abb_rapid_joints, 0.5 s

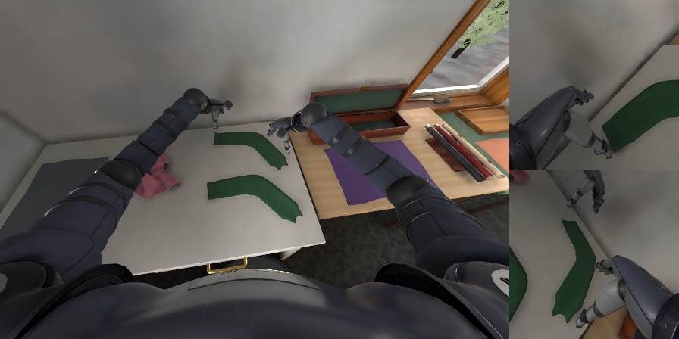R joints 49 31 -53 93 48 -66 13, 594 -99 916, 0 0 -100, 82 57 0, 96, tips 15 -12 123, 21 106 124, 4 106 125, -13 107 122, -28 104 102. L joints 55 23 -50 69 32 -60 29, 721 162 917, 8 -1 -100, -99 11 -8, 96, tips 15 12 123, 21 -106 124, 4 -106 125, -13 -107 122, -28 -104 102. Torso joints 739. Base. Head 0 57. Camera 120 0 1437, 54 0 -84, 0 -100 0
T_ROB_R: MoveAbsJ [48.8,31.2,-53.1,93.4,47.7,-66.1,12.7], vmax, fine, tool0;
T_ROB_R: g_MoveTo 96.0;
T_ROB_R: Set_thumb [15.0,-12.1,123.1];
T_ROB_R: Set_index [21.1,105.7,124.2];
T_ROB_R: Set_middle [4.0,106.4,125.3];
T_ROB_R: Set_ring [-12.5,106.7,121.6];
T_ROB_R: Set_little [-28.2,104.4,102.2];
T_ROB_L: MoveAbsJ [54.8,22.5,-49.7,68.5,31.8,-60.4,28.7], vmax, fine, tool0;
T_ROB_L: g_MoveTo 96.0;
T_ROB_L: Set_thumb [15.0,12.0,123.1];
T_ROB_L: Set_index [21.1,-105.7,124.2];
T_ROB_L: Set_middle [4.0,-106.2,125.3];
T_ROB_L: Set_ring [-12.6,-106.9,121.5];
T_ROB_L: Set_little [-28.1,-104.4,102.2];
Set_torso [739.2];
Set_base [0.0,0.0,0.0];
Set_head [0.0,57.0];

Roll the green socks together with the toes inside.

T_ROB_R: MoveAbsJ [45.0,30.4,-54.3,90.0,45.2,-60.7,11.2], vmax, fine, tool0;
T_ROB_R: g_MoveTo 69.2;
T_ROB_R: Set_thumb [15.2,7.1,124.3];
T_ROB_R: Set_index [21.0,86.7,125.5];
T_ROB_R: Set_middle [4.0,87.8,125.3];
T_ROB_R: Set_ring [-12.5,87.9,121.7];
T_ROB_R: Set_little [-27.2,89.8,108.8];
T_ROB_L: MoveAbsJ [51.9,20.9,-50.2,64.2,29.5,-54.7,28.6], vmax, fine, tool0;
T_ROB_L: g_MoveTo 69.2;
T_ROB_L: Set_thumb [15.2,-6.9,124.2];
T_ROB_L: Set_index [21.0,-86.7,125.5];
T_ROB_L: Set_middle [4.1,-87.7,125.3];
T_ROB_L: Set_ring [-12.5,-88.1,121.6];
T_ROB_L: Set_little [-27.2,-89.8,108.8];
